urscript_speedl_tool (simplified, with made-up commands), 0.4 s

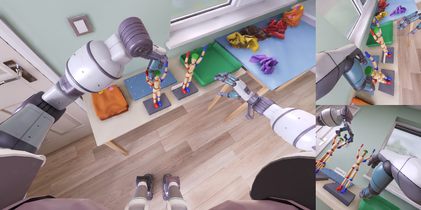R 364 626 468, -65 51 56, -38 -86 34, 100, tips 22 -2 153, 34 118 154, 9 118 154. L -7 477 438, -5 100 -7, -44 -8 -89, 28, tips 24 -24 133, 25 -91 135, 9 -54 88. Base. Camera 1518, 0 88 47, 100 0 0

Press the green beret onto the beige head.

right: speedl(in_tool([0.000, 0.000, 0.000, 0.00, 0.00, 0.00]), a=5)
right: rq_move(42)
right: set_thumb([0.000, 0.000, 0.000])
right: set_index([0.000, 0.000, 0.000])
right: set_middle([0.000, 0.000, 0.000])
left: speedl(in_tool([-0.003, 0.005, -0.138, 0.00, 0.00, 0.00]), a=5)
left: rq_move(199)
left: set_thumb([0.000, 0.000, 0.000])
left: set_index([0.000, 0.003, 0.000])
left: set_middle([0.000, -0.001, 0.007])
set_base([0.000, 0.000, 0.000])
